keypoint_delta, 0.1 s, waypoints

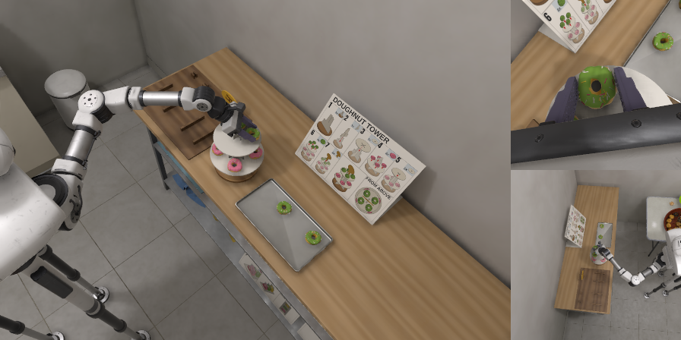R 48 1032 830, 74 67 -5, -8 1 -100, 47. Base. Camera 1247, 5 84 54, 100 -6 0

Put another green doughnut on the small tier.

R498510500501500518499500482 B499500500
